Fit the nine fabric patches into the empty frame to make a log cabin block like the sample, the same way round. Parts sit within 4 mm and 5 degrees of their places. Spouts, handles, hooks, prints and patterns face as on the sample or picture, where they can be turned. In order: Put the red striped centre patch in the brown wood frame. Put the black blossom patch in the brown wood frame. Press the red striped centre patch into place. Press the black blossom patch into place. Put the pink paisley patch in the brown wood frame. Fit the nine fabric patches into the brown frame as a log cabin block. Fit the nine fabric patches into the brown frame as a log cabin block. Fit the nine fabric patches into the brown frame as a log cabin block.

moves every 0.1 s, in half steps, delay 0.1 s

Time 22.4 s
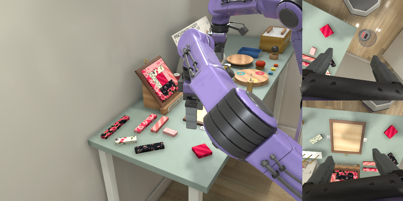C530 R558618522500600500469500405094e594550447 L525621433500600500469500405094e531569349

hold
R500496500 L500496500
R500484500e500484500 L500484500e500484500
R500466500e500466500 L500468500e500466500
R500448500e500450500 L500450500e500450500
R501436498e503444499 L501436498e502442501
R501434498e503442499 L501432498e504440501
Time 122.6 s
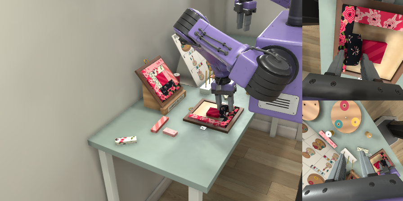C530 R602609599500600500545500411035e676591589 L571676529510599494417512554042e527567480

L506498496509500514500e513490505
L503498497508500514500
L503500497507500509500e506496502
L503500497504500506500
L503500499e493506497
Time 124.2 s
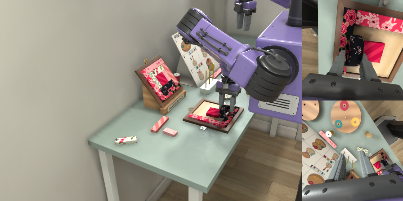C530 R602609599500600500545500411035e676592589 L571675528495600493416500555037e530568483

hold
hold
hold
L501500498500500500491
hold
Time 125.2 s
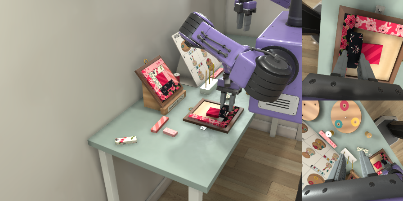C530 R602609599500600500545500411035e676592589 L571674527489598484416500554028e532571485

L498498499503500499500
L498496499506500496500e477506487
L498492499511500494500e460512476
L498490499515500489500e452512468
L496488499518500488500e454504465
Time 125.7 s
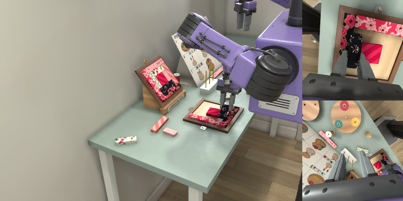C530 R602609599500600500545500411035e676592589 L571674527491599487416500554028e529572483

L496488499520500486500
L496488500517500489500
L497490501514500492500
hold
L500498500503500497500
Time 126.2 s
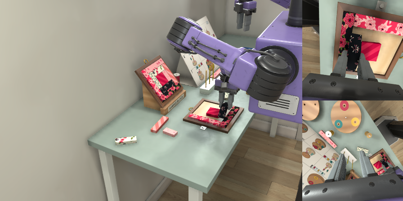C530 R602609599500600500545500411035e676592589 L570671527499600499416500555028e521572477

hold
hold
hold
L499496497
L497494497
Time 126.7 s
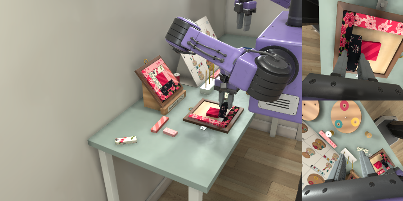C530 R602609599500600500545500411035e676592589 L570671527500600500416500555028e520571476

L495492496500502500500
L492490493
L489492489
L488492487
L487496484
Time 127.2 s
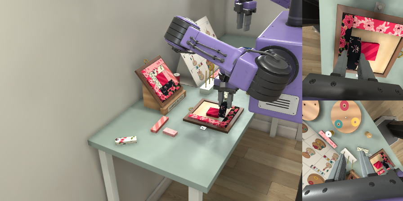C530 R602609599500600500545500411035e676592589 L569670526500600500417500555028e519570474

L489498485
L490500487
L493500491
hold
hold
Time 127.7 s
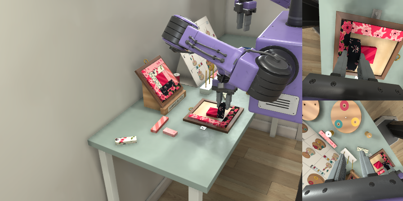C530 R602609599500600500545500411035e676592589 L567669523500600500417500555028e517569472

L499500497
hold
hold
hold
L500502500500498500500
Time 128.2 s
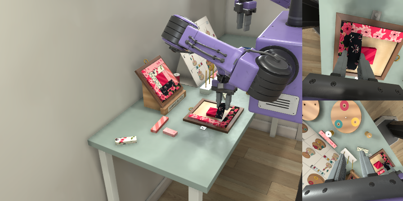C530 R602609599500600500545500411035e676592589 L566669523500600500417500555028e517569472

L499506502
L501512503
L501516503e500516506
L504520506
L505522509
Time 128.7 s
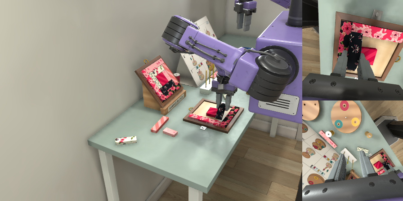C530 R602609599500600500545500411035e676592589 L567671523500600500416500554028e518570472

L508524512
L508524512
L506522511
L505522509
L504518506
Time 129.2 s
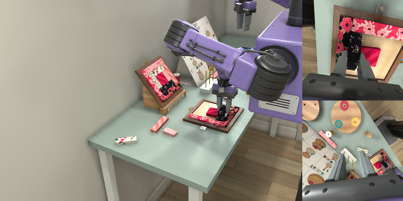C530 R602609599500600500545500411035e676591589 L568675525500600500416500555028e519573475

L501514503
L501508503
L502506501
hold
L501502498500500500506
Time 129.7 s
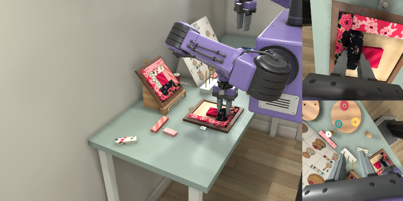C530 R602609599500600500545500411035e676591589 L568678526500600500416500554028e520575477

hold
hold
hold
hold
hold
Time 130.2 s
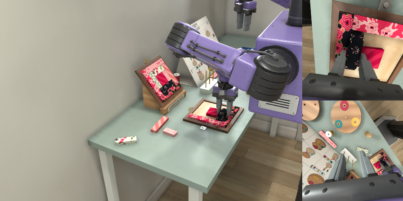C530 R602609599500600500545500411035e676591589 L568679526500600500416500554034e520575477

hold
L500496500
L500494500
L500486500
L500480500e496494494
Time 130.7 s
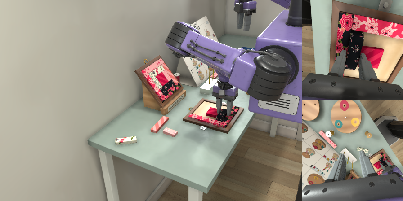C530 R602609599500600500545500411035e676591589 L568678526500600500416500554034e520575477

hold
hold
hold
hold
hold
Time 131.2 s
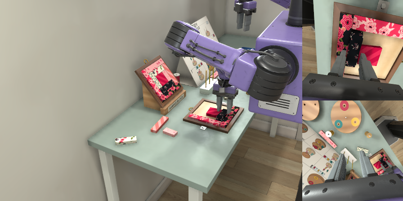C530 R602609599500600500545500411035e676591589 L568676526500600500416500555034e519574476

hold
hold
hold
hold
hold
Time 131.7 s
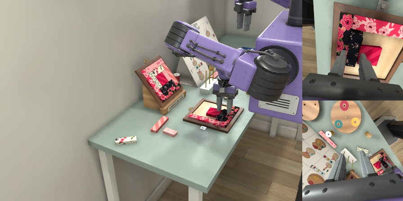C530 R602609599500600500545500411035e676591589 L568676526500600500416500554034e519574476

hold
L503498503500500500473
L505498509
L511498517
L516500526
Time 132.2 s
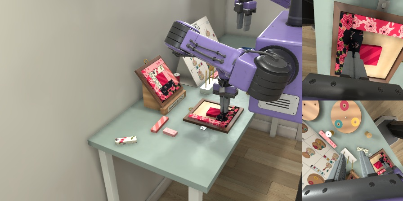C530 R602609599500600500545500411035e676591589 L569676526500600500416500554003e520574476

L521502530
L522504532
L518506526
L514510520
L508512512
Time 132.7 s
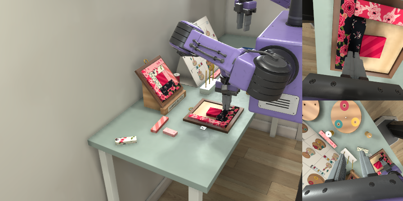C530 R602609599500600500545500411035e676591589 L572676532500600500416500555003e524576480

L504512506
L501510503
L500510500e496510499
L500506500
L500504500
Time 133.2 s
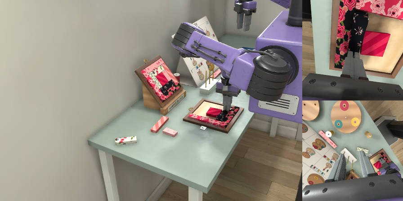C530 R602609599500600500545500411035e676591589 L573678534500600500416500554003e525578482

L501500503
L503500503
L504500506
L506500507
L505500509
